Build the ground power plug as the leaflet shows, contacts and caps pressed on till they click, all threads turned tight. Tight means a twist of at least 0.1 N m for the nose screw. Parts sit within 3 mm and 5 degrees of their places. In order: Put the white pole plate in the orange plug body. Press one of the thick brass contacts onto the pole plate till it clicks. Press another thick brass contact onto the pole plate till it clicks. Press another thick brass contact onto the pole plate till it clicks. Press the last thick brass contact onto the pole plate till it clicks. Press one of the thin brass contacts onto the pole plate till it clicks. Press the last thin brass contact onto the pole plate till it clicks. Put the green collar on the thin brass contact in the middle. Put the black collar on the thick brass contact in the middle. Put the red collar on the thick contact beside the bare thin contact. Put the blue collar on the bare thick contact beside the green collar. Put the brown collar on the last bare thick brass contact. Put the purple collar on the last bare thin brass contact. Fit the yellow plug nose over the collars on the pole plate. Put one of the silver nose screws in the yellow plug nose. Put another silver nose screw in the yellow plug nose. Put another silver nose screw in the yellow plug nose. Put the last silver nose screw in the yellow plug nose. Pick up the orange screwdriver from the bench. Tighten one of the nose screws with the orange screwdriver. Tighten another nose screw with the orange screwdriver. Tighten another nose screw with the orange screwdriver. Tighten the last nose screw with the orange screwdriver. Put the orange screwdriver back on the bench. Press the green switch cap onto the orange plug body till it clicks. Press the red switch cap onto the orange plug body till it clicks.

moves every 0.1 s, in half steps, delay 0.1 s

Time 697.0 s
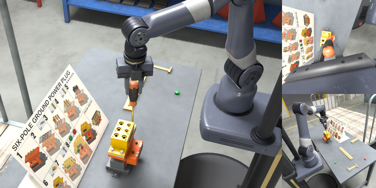C542 R503698460500600500596500527031e579615492

R504498501500382500500
R503498502500382500500
R504498505500382500500
R504498505500382500500
R504498505500380500500
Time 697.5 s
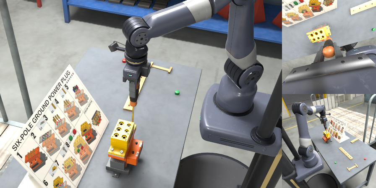C542 R504698461500600500518500598031e579615492

R501498506500380500500
R501500508499382502500
R501500506500382500500
R499498504500382500500
R498498503500380500500
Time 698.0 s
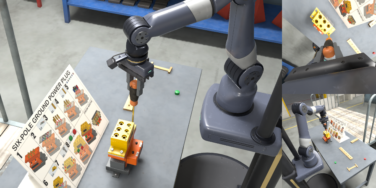C542 R504698462500600500419500559031e580615492

R498498503500382500500
R499498504499382502500
R499498504499380502500
R497500500500388500500
R497506500500422500500
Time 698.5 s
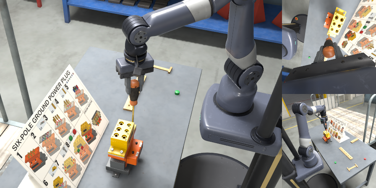C542 R504698462500600500407500462031e579615492

R499510502500468500500
R506506505499532502500
R505502504500588500500
R504502501501616498500
R504502501501622498500
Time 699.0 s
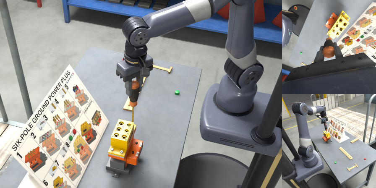C542 R503700462500600499414500448031e579615492

R506502502500622500500
R506502499500620500500
R506502499500620500500
R504504498500620500500
R504502498500620500500
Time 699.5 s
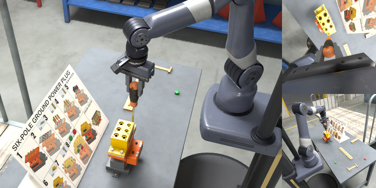C542 R504700462500600500417500555031e579615492

R502502497500620500500
R500502500498622499500
R499502502498620499500
R498502499500620500500
R500502497502620501500
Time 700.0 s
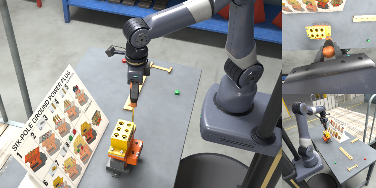C542 R504700461500600499502500600031e579615492

R499502502500620500500
R496502502500620500500
R498502503500622500500
R499502504500620500500
R498502506500622500500
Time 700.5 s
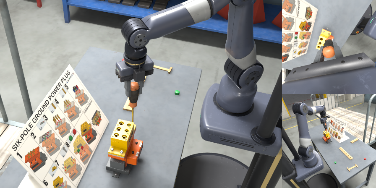C542 R503700460500600499595500531031e578615492

R496504505501622498500
R499504502503620500500
R500504503503612500500
R501502506500570500500
R502502504500524500500
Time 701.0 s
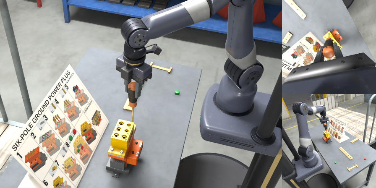C542 R503700461500600500577500436031e578616491

hold
hold
R500496503501510498500
R500490503
R502490504500468500500
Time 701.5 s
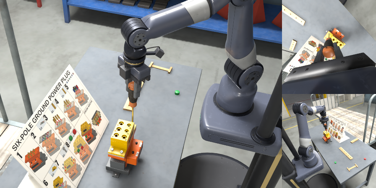C542 R503700461500600500560500420031e578616492

R503494500500416500500
R504498498500392500500
R504498498500390500500
R507498500499388502500
R507498500499388502500
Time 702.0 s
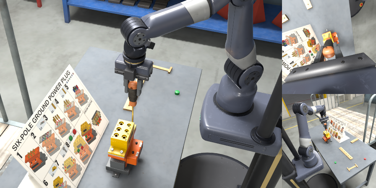C542 R503699461500600500597500478031e578615491

R504498501500388500500
R503498502500390500500
R505498504500390500500
R505498504500390500500
R504498505500390500500
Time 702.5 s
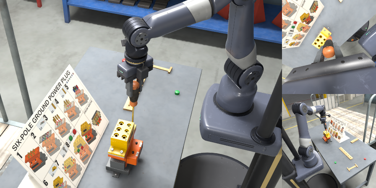C542 R504699460500600500575500566031e579615492

R504498505500388500500
R502498504500388500500
R502498504500388500500
R501500506500390500500
R501500506500394500500
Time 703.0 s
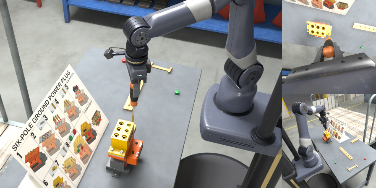C542 R504698461500600500480500598031e579615492

R499506504500426500500
R500510503500466500500
R502508501500526500500
R502502501500576500500
R503502500500598500500
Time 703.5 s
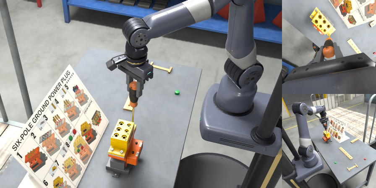C542 R504700462501600500431501572031e579615492

R503502500500604500500
R502502497502604501500
R500502500500604500500
R500502500500604500500
R500502500500604500500
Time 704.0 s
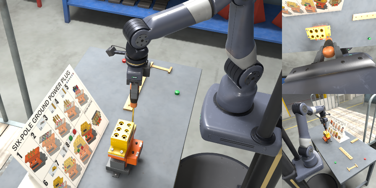C542 R504700461500600500517500598031e579615492

R499502502500604500500
R499502502500598500500
R500502503500564500500
hold
hold
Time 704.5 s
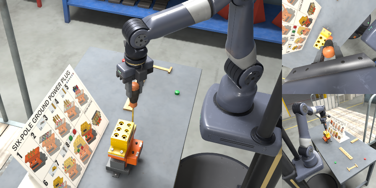C542 R504700460500600499583500555031e579615492

hold
R499500502501500498500
R499496502501494498500
R503486502502492501500
R505472504500490503500
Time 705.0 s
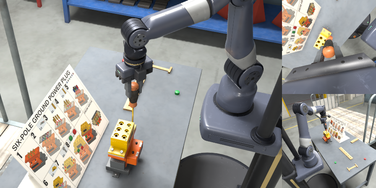C542 R503700460501600500583499556031e578616491

R502464501500468500500
R503462502500438500500
R503456502500414500500
R504452501500398500500
R498464486500390500500
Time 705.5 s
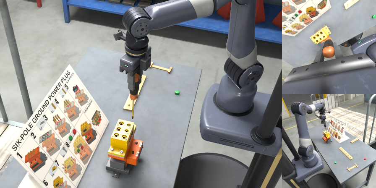C542 R504689460500600500542500591031e581614492

R493482470500390500500
R490494460500388500500
R488498456500388500500
R486498455500388500500
R486500455500388500500
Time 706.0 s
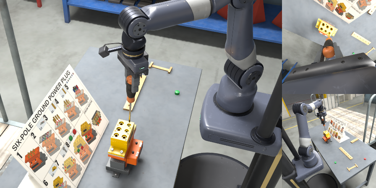C542 R501686451500600500443500582031e577616489

R486500459497388500500
R488498459497388500500
R486498455500388500500
R488498453502388501500
R488500459499388502500
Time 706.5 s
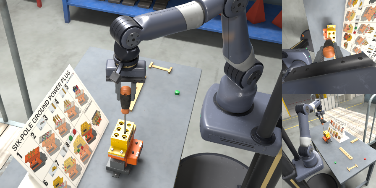C542 R497686438501600500400501490031e570620482

R491504466497390500500
R494520475500390500500
R496536489500392500500
R501538498499404502500
R502532501499420502500
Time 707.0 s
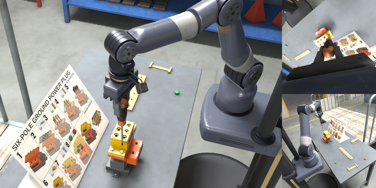C542 R494692431501600500457501410031e565624477

R500522500500442500500
R500512500500466500500
R502504501
R502500501500496500500
hold
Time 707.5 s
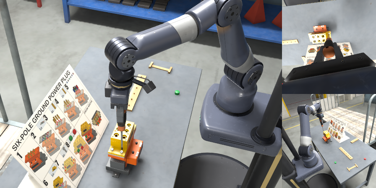C542 R494696431500600500493500400031e565624476

hold
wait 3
R502504504
R502510504
R502512501
R502510501
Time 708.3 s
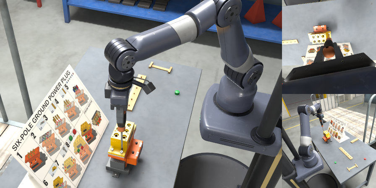C542 R494698431500600500494500400031e564625476

hold
hold
hold
R504502505500548500500
R505502506500598500500
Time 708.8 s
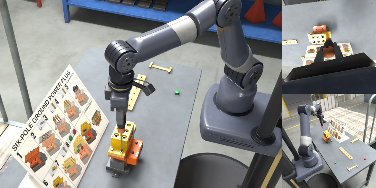C542 R494699431500600500494500400031e564625476

R504502505501618498500
R505500504501618498500
R505500504501618498500
R508500503500618500500
R506500502500618500500
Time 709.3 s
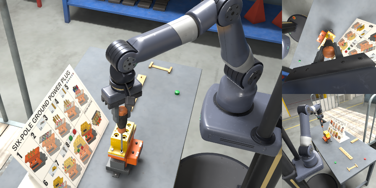C542 R495699431500600500417500444031e565624477

R504500501501618498500
R502500501500618497500
R506500499500620500500
R506500499500620500500
R504500498500618500500
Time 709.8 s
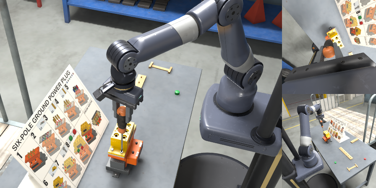C542 R496699431500600500420500560031e566624477

R504500498500618500500
R500500497501618498500
R499500502498618499500
R499500502498618499500
R500500500500618500500
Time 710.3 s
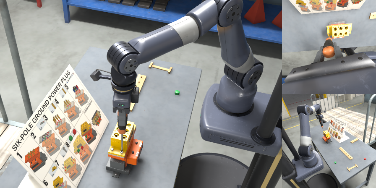C542 R496699430500600500518500598031e565624476

R497500500501618498500
R496500502501618498500
R499500504500618500500
R500500503502618501500
R499500502503618500500
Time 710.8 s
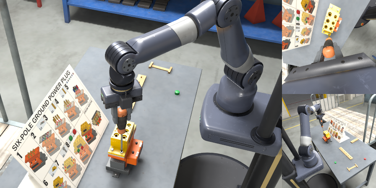C542 R495699430500600499596500527031e565625476

R498500503501618498500
R501500506500610500500
R501500506500568500500
hold
R500500503501504498500
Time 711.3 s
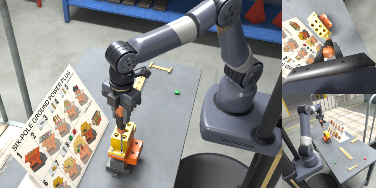C542 R494699430500600499578499437031e564625476

hold
hold
R503494502502508501500
R503488502
R504488501502464501500
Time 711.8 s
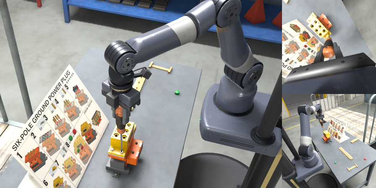C542 R494699430500600499575499433031e564625476

R503494500500412500500
R504498498500386500500
R504498498500382500500
R506498499500382500500
R502498504498382499500
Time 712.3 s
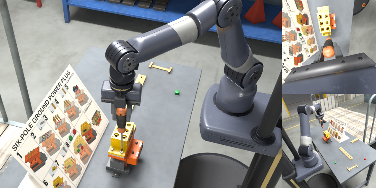C542 R495698430500600500600500503031e565625476

R502498504498380499500
R506498502500380500500
R506498505499380502500
R505498506499380502500
R504498505500382500500
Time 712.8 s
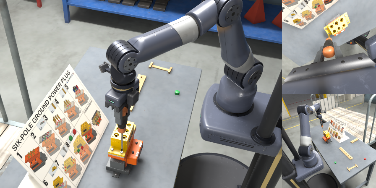C542 R496698430500600500541500591031e565624476

R502498504500382500500
R502498504500380500500
R502498507499380502500
R502498507499380502500
R498498506500380500500
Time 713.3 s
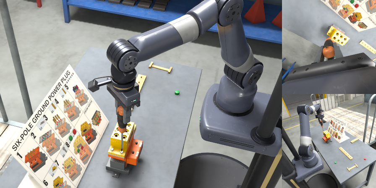C542 R496698431501600500436501577031e566624477

R499498502502380501500
R498498503499382502500
R499498504499380502500
R496498502500382500500
R497498500500382500500
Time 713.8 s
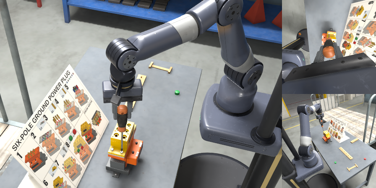C542 R495698432500600500403500475031e565624477

R500500503499388502500
R502504501499422502500
R500510500500466500500
R502508501500534500500
R506504505500590500500
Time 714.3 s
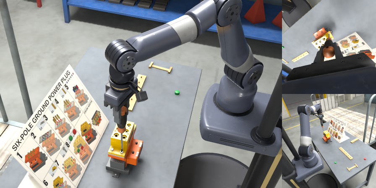C542 R494699431500600500450500413031e565625476

R506502505500614500500
R506502502501620498500
R504502501501620498500
R506502499501620498500
R507502500500622500500
